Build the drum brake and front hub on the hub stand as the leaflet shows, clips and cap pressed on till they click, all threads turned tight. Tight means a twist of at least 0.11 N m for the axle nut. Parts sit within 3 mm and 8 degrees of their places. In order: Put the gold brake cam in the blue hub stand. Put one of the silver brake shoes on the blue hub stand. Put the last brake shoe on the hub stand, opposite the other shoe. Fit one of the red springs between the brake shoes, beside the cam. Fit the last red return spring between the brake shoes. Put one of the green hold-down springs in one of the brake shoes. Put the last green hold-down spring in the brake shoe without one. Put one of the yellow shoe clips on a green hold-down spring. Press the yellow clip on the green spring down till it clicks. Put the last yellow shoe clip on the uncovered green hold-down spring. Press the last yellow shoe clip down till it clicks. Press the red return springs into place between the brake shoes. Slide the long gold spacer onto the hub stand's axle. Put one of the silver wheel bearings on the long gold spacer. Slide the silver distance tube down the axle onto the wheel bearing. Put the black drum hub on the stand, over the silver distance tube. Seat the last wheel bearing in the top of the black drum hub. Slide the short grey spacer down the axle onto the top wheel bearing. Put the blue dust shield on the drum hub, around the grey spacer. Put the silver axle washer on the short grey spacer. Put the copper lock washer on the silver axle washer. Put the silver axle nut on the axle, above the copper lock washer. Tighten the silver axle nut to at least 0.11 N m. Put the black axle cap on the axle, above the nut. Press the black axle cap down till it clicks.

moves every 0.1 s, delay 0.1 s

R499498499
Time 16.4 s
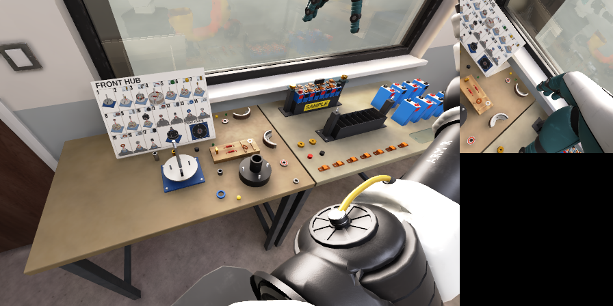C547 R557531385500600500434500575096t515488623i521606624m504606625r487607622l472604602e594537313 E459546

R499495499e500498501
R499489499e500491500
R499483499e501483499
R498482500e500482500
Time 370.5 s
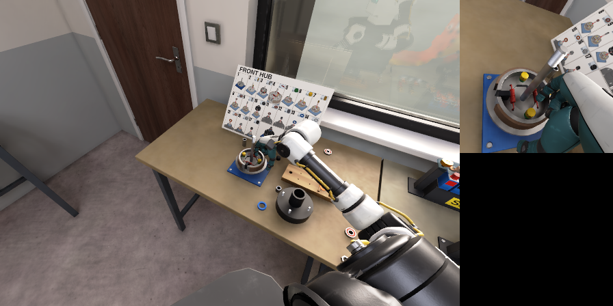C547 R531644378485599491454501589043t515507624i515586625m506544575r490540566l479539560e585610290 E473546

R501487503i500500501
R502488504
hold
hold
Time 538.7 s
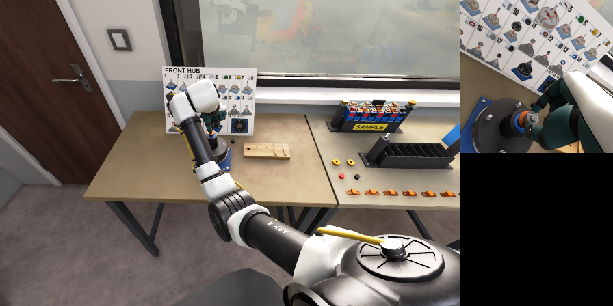C547 R482619396499600500535501594006t514532624i516562625m507544564r490541558l478541552e497605306 E473546

R499498500500553499500
R499497500500547499500
R499497499499541499500
R500497499499534499500
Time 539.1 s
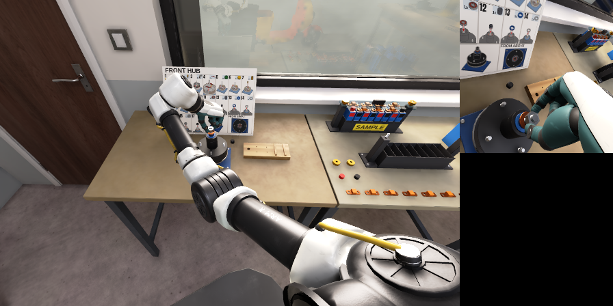C547 R482619396499600501584500554006t514532624i515562625m507544564r490541558l478541552e492594312 E473546

R500497499499520499500
hold
hold
Rt504507498i501495499r500501499
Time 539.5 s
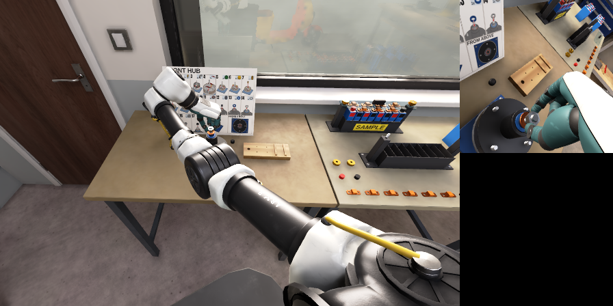C547 R482619396500600500597500524006t514532624i515562625m507544564r490541558l478541552e491582317 E473546

Rt501503499i500498499
R500497499500500500500t500499500i500501500r500499500
Rt500497500i500502500r500499501
Rt500496500i500503500
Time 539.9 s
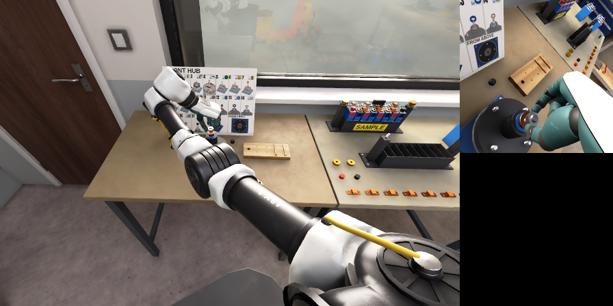C547 R482619396500600500597500524008t514531624i515563625m507545564r490541558l478541552e491582317 E473546

Ri500503500
Rt500497500i500501500m500500502r500500502l500500501
Rt501498500i500501500m500498504r500498503l500500503
Rm500498505r500498503
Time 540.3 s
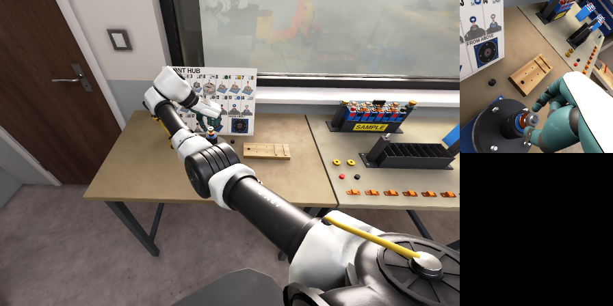C547 R482619396500600500597500524013t514527624i515566625m507544565r490541559l478541553e491582317 E473546

R499499498500489500500m500498504r500498503l500500503
R499499498500475500500m499500502r500500502l501498504
R500499498500465500500m499500502r500500502
R500498498500458500500m500500502r500500502l501499503
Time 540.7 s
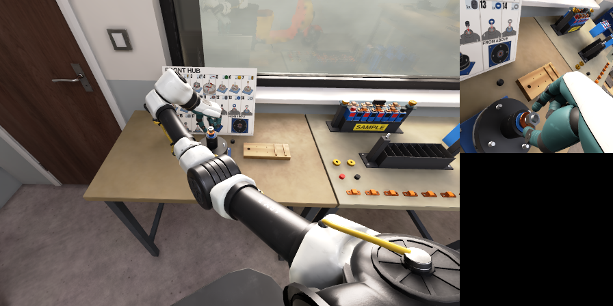C547 R482619396500600500589500546013t514526624i515567625m506542570r490539563l479540557e492589314 E473546

R500499498500452500500m500500502r500500502
R500499498500449500500m500500502r500501501l500500501
R501498499501449500500m500501502r500501501
R500498499501449500500
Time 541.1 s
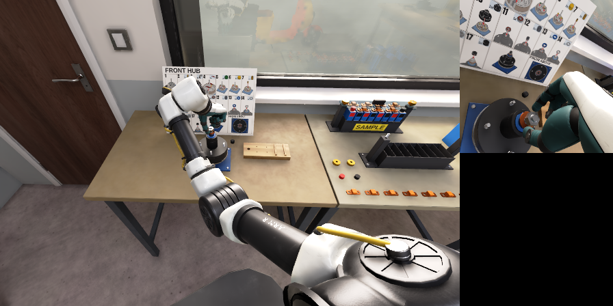C547 R482619396500600499530501595013t515526624i515567625m506542573r490539565l479539559e499606305 E473546

R500498498501448500500r500501501
R499498498500448500500m500501501
R500498499500448500500
R500499499500448500500
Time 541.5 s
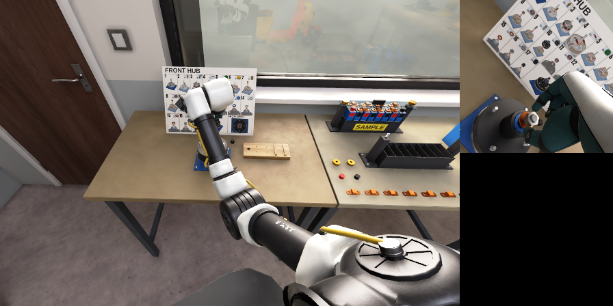C547 R482619396501600500466500594014t515526624i515567625m507543574r490540566l479539560e508610307 E473546

R500498498500450501500
R500498498499467501500
R500497499499486501500t501504500i500497500
hold
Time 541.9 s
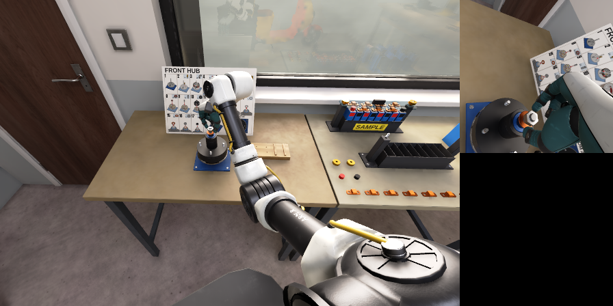C547 R482619396500600500420500560014t515526624i515567625m507543574r490540566l479539560e519607315 E473546

R499498498t501504500i500497500
Rt500504500i500497500
Ri500497500
Rt500499500i500497500
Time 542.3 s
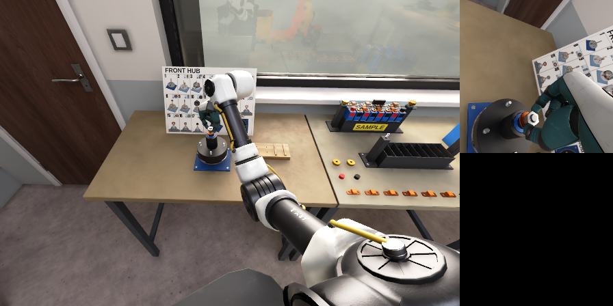C547 R482619396500600500419500559008t515531624i516563625m507543574r490540566l479539560e520607315 E473546

Rt500501500i500499500
Rt500506499i500496499m500500498r500500499l500500499
R499498498500502500500t501508498i501494498m500500497r500500497l501500497
R499499498500519500500t500508498i501493498m500500497
R499499499500539499500m500500497r500500497l501500497
R499498498500549499500m500500497r500500497l500500498
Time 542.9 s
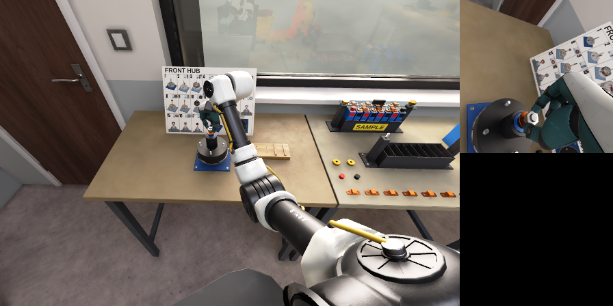C547 R482619396500600499426500567006t515532624i516562625m507544571r490540563l479539557e518608314 E473546

R499498498501552499500t501507498m500500497l500500498
R500499499501553499500m500500497r500500497l500500498
R500498499500552499500
R499498499500552499500t503507498m500500497r499501498l500501498
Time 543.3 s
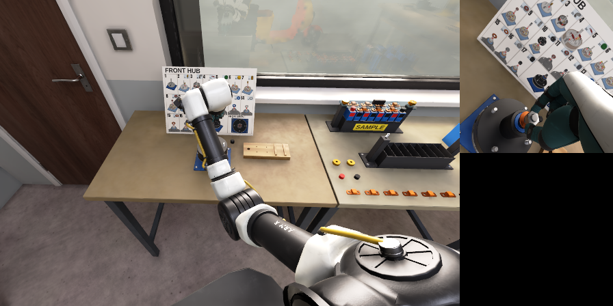C547 R482619396500600500490500600006t514532624i516561625m507544568r491540560l479539555e505610306 E473546

R499498499500552499500
R499498499501552499500
R499498499501551499500m500501499r500501499l500501499
R499498499500547499500
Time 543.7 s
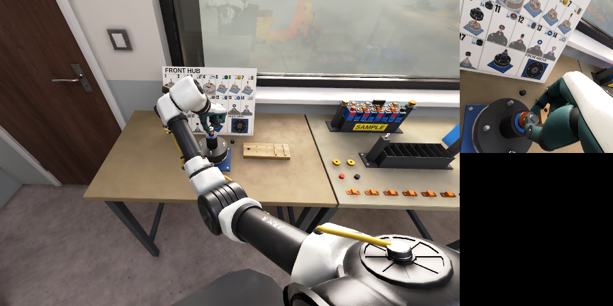C547 R482619396499600500560501580006t514531624i516561625m507544565r490541558l478540553e495601307 E473546

R499498499500541500500
R500498499500535500500
R500498498500521500500
hold
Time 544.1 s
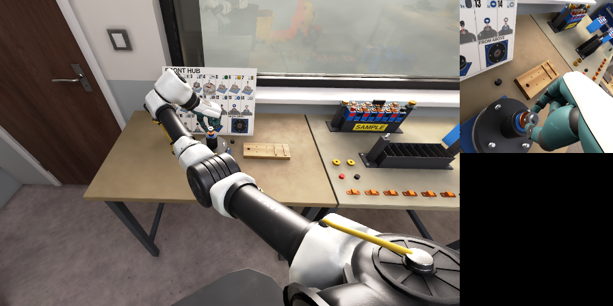C547 R482619396500600500595500532006t514532624i516562625m507545564r490542558l478541552e491585316 E473546

R500498499500502500500
hold
hold
Rt502505499i500496499r500501500
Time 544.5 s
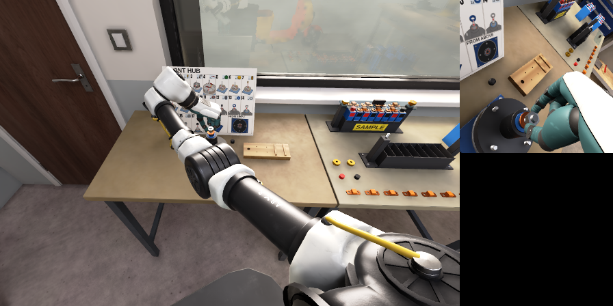C547 R482619396500600500597500524006t514532624i516562625m507545564r490542558l478541552e491582317 E473546

Rt501501500i500499500r500501500
Rt500499500i500501500r500499500
Rt500497500i500503500r500499500
Rt500497500i500503500
hold
Rt501498500i500502500m500499503r500500502l500499502
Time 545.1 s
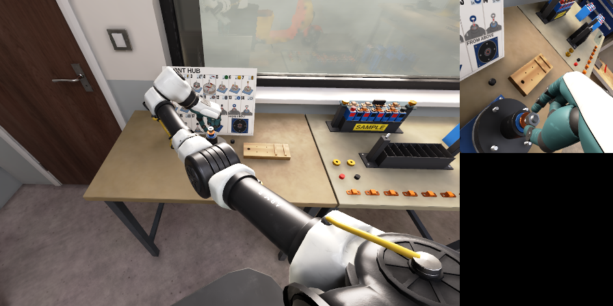C547 R482619396500600500597500524011t514528624i515565625m507545564r490541558l478541552e491582317 E473546

Rm500499505r500498503l501498503
R500498498500496500500m500500505r500499506l501498506
R499498498500484500500t500499500m499501504
R499499498500471500500i499501500m499501503
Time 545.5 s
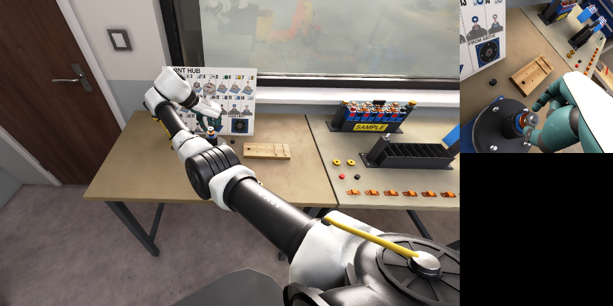C547 R482619396500600500596500529013t515527624i516567625m507544569r490540562l479539557e491583316 E473546

R500499498500463500500r500500502l500500502
R500498498500455500500m500500502r500500502
R500498498500448500500m500500502
R500499498501445500500
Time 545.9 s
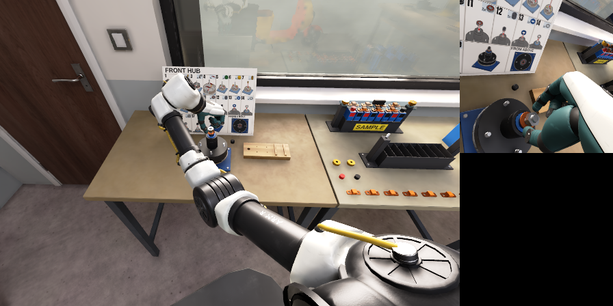C547 R482619396499600499564501577015t515526624i515568625m506544572r490540565l479539559e494598309 E473546

R501498499501444500500m500500502
R500498499501444500500
R500498499500443500500m500499501
R499498498500444500500
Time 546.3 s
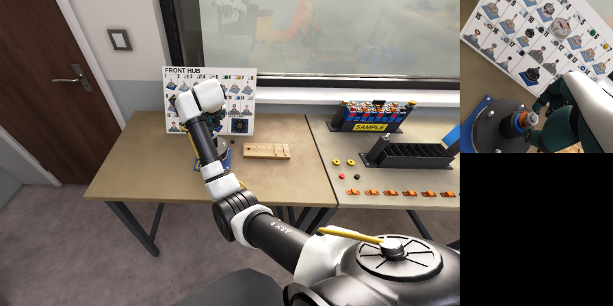C547 R482619396500600500488500599015t515526624i515568625m506544574r490540566l479539559e504609305 E473546

R499498498500444501500
R499498499500443501500
R500498499499443500500
R500498499499444501500
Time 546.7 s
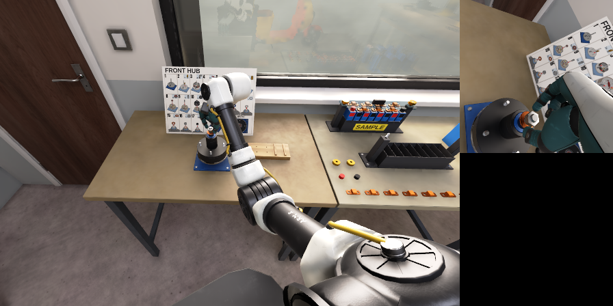C547 R482619396501600501419500559014t515526624i515568625m506543574r490540566l479539559e518608314 E473546

R500497498499445501500
R500497498499454501500
R499497498499466501500
R500498498500471500500
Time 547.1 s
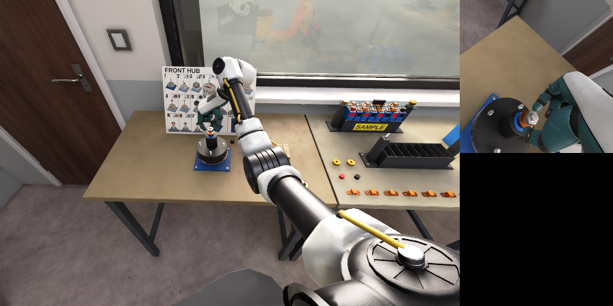C547 R482619396500600500400500491014t515526624i515568625m506543574r490540566l479539559e521593325 E473546

R500497498500474500500
R500497498500483500500
Rt500504500i500495500
hold
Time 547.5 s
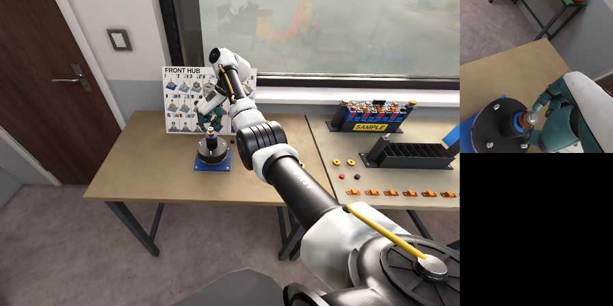C547 R482619396500600500408500462014t515526624i515568625m506543574r490540566l479539559e517578331 E473546

R500498497t500504500i500495500
Rt500504500i501495500
Ri500499500
Rt500501500
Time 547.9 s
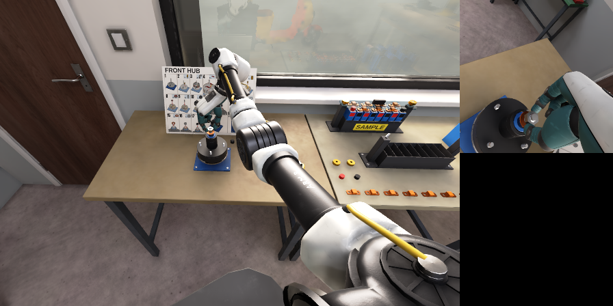C547 R482619396500600500408500462007t515531624i515563626m506543574r490540566l479539559e516578331 E473546

Rt501503499i501494498
Rt501506498i502491497m500500497r500500497l500500498
R500499498500502500500i501491498l501500497
R500498498500511500500t500506498m500500497r500500497
R500498498500521500500m500500497r500500497l501501497
R500498498500527500500i501493498m500500497r500500497
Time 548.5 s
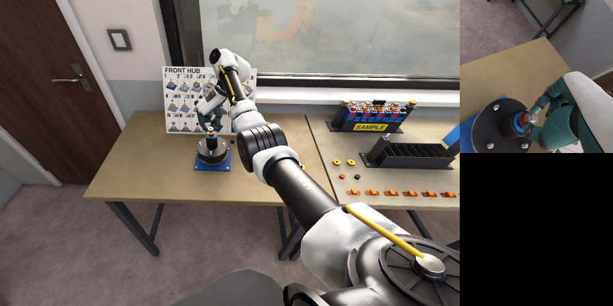C547 R482619396500600500405500468006t515531624i516561625m506543571r490540563l479539557e518582330 E473546

R500498498500532500500t501507499m500500497r500500497l500500498
R500499498500541500500m500500497r500501497l500500498
R500499498500547500500
R499498498500550500500t502506498m500500497l500501499
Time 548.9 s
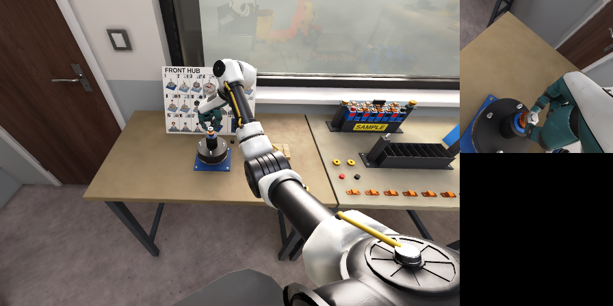C547 R482619395500600500401500515006t514532624i516561626m506544568r490540559l479539554e522598323 E473546

R499499499500550500500
R499499499500551499500m500501498r499501499l500501499
R499498498500550499500
R499498498500550499500
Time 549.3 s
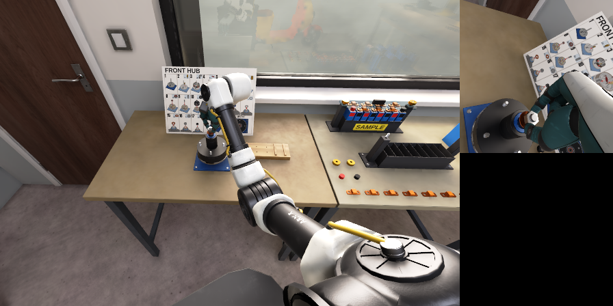C547 R482619396499600499436500577006t514532624i516561625m507544565r490541558l479540553e517609312 E473546

R499499499500550499500
R499498499500551499500
R499498498500550498500
R498498499500550498500
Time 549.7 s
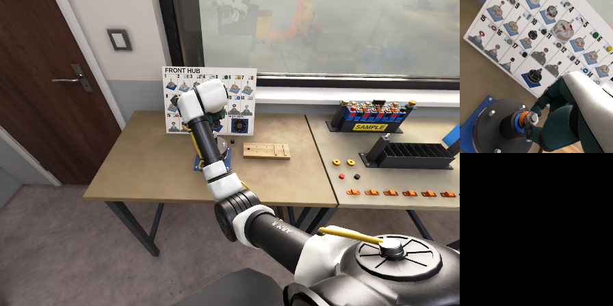C547 R482619396499600500513500599007t515531624i516561625m507545564r490542557l478541552e501608305 E473546

R498498499500550499500
R499498499500551499500
R499498499499548499500t504507498i501494498r500501500
R499498499499543499500
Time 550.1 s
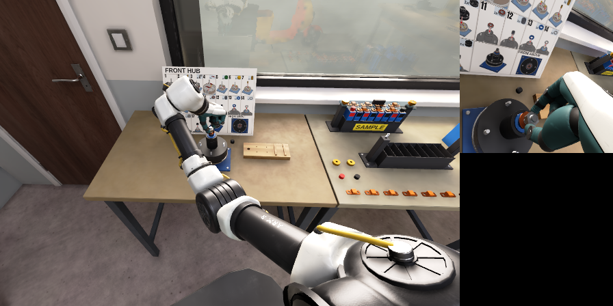C547 R482619396499600500569500572007t514531624i516561625m507545564r490542557l478541552e494600308 E473546

R499498499499538499500
R499497499500526499500
R499497498500512500500
hold
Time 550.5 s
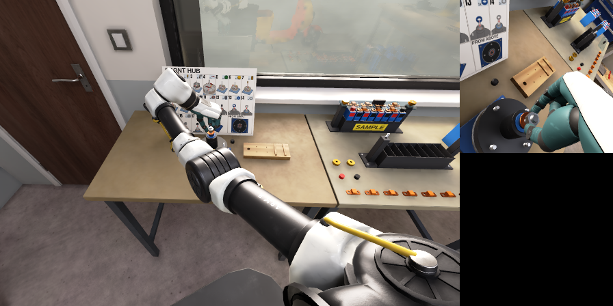C547 R482619396500600501597499525007t515531624i516561625m507545564r490542558l478541552e491583317 E473546

hold
R499498499499500500500t502506499i500494499
Rt501503500i500498500
Rt500499500i500501500
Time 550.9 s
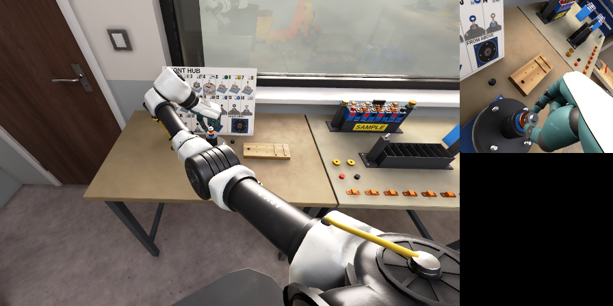C547 R482619396500600500597500524007t515531624i516561625m507545564r490542558l478541552e491583317 E473546

Rt500497500i500502500
R500498498t500496500i500503500
hold
Rt500499500i500503500m500500502r500499502l500499501
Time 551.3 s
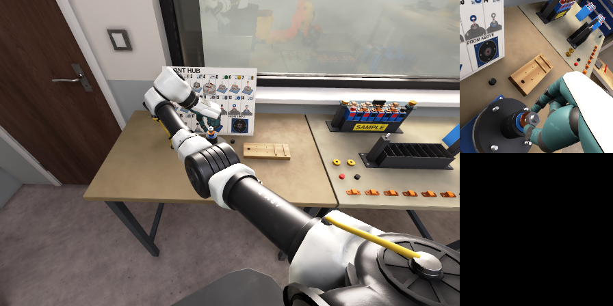C547 R482619396500600500597500524012t515528624i515564626m507545564r490542558l478541552e491582317 E473546

Rm500501504r500498503l500499504
Rt500499500m500500504r500498504l500499503
Rm500501504r500498504
Rm500498505l500500502
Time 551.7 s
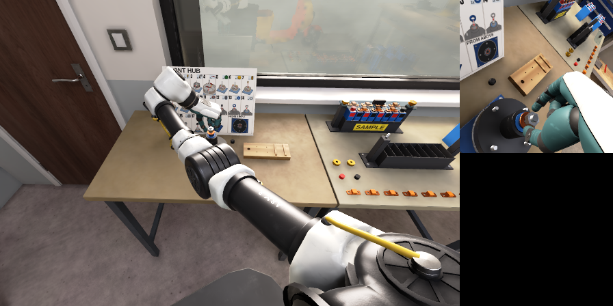C547 R482619396500600500597500524014t515527624i515567626m507545567r490541561l478540555e491582317 E473546

R499498499500489500500r500500502
R499498499500474500500m500499504r500500502
R500499498500465500500l501500502
R501498498501458500500r500500502
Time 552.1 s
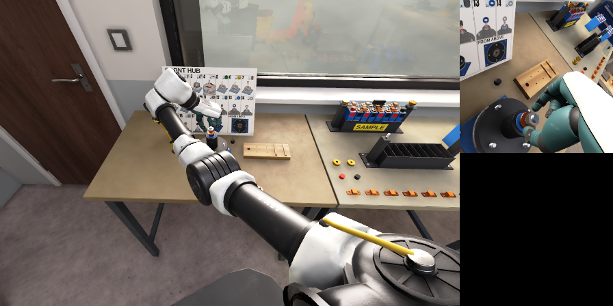C547 R482619396500600499588501547013t515527624i515567626m507543573r490539564l478540557e492593312 E473546

R500498498501450500500
R500499498500445500500r500501501l500500501
R500498499500444500500
R500498499501444500500
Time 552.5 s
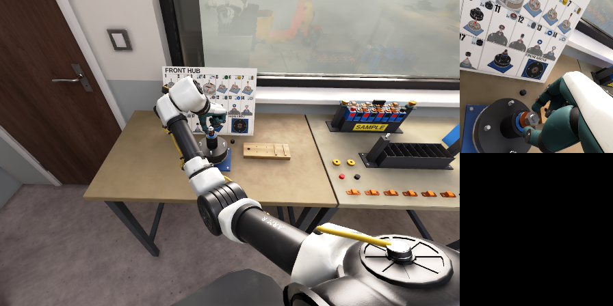C547 R482619396500600499535501594014t515527624i515567626m507543574r490540566l478540559e500607305 E473546

R500498499501444500500
R499499498500443500500
R499498498500444500500
R499498499500443501500
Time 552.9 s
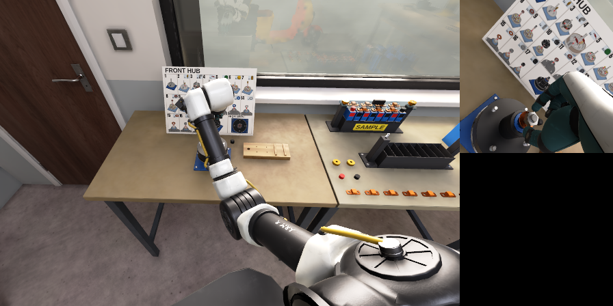C547 R482619396501600500465500594014t515527624i515567626m507543574r490540566l478540559e510610308 E473546

R500498499499444501500
R500498499499443501500
R500497498499444501500
R500497498499452501500
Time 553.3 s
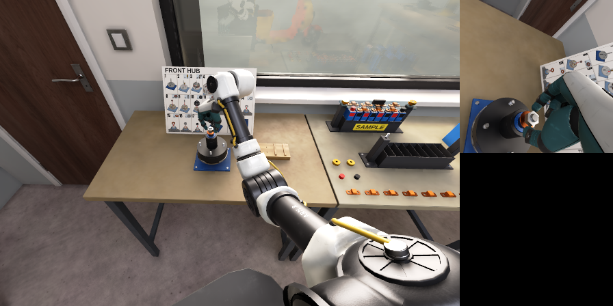C547 R482620396501600500407501538014t515527624i515567626m507543574r490540566l478540559e521603319 E473546

R500497498499462501500
R500498498500469500500
R500498498500472500500
R499497498500481500500
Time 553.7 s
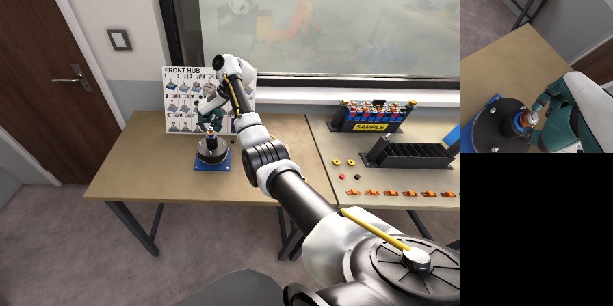C547 R482619396500600500402500480014t515527624i515567626m507543574r490540566l478540559e519587328 E473546

R500497498500492500500t500502501i500495500
R501498497500498500500t500504501i500494500
Rt500505500i500494500
R500498498t500506500i500493500
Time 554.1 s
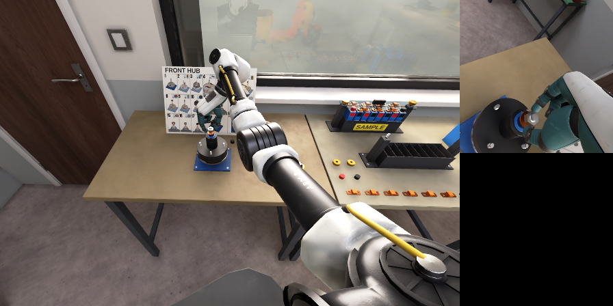C547 R482619395500600500407500463010t515528625i515563626m507543574r490540566l478540559e517579331 E473546

Rt500506499i500498499
Rt500502499i501495498
Rt501506498i502491497m500500499r500500498l501500499
Rt501507498i502489497m500500497r500500497l501500497
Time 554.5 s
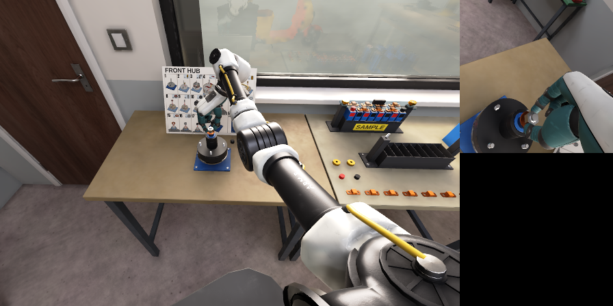C547 R482619396500600500407500463006t515531625i515562626m507544574r490540566l478540559e517579331 E473546

R500498498500501500500r500500497
R500498498500509500500m500500497r500500497l500500498
R500498499501521499500t500508498m500500497r500500497l500500498
R500498498501527500500i501491498m500500497r500500497l500500498
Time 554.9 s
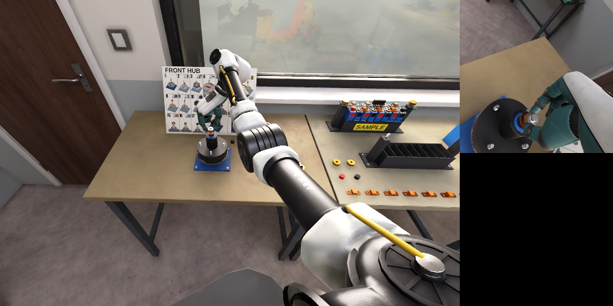C547 R482619395500600499404500471006t515531624i516561626m507544571r490540562l479540556e519586328 E473546

R500498498500530500500
R500498499500539500500t501508498m500500497r500501498l500501498
R500499499500549500500
R500498498500555500500
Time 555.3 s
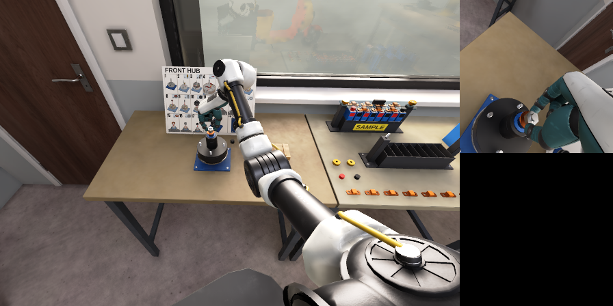C547 R482619396500600500401500513006t514532624i516561626m507544568r490540560l479540554e522597323 E473546

R499498498500556500500t502507498m500501498r500501498l500501499
R499499498500556500500
R499498498500556499500
R499498498500556499500
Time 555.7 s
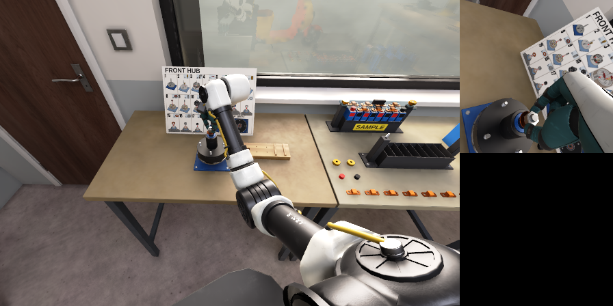C547 R482619396499600500441500580006t515531624i516561626m507545565r490542558l478541553e516610311 E473546

R499498498500556499500
R499498499500557499500
R499498499499556499500
R498498499499556499500
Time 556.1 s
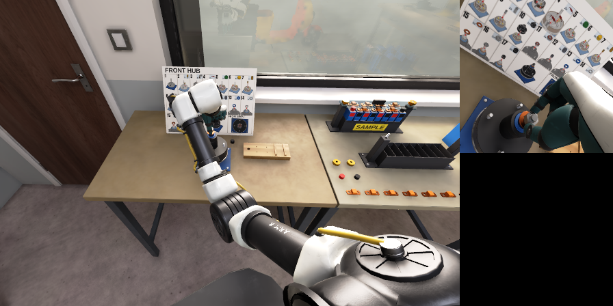C547 R483619396499600500518500598007t515531624i516561626m507545565r490542557l478542552e501608305 E473546

R498498499499556499500
R498498498500549499500
R499498498500541499500
R499498499499536499500
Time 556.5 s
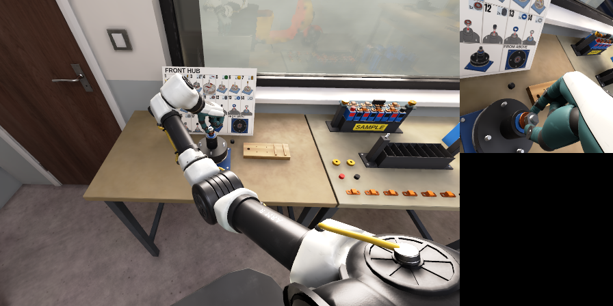C547 R482619396499600501582500557007t514531624i516560626m507545565r490542557l478542552e493595311 E473546

R499498499499525500500
R499497498499511500500
Rt505508498r499501500
R499498498
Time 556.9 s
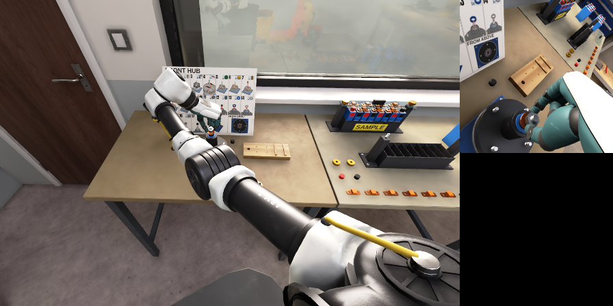C547 R482619396500600501597500524007t513531624i516560626m507545565r490542557l478542552e491583317 E473546

Rt504507499i501493498r500501500
Rt501503499i500497499r501500500
Rt499499500i500501500
Rt499497500i500503500r500499500
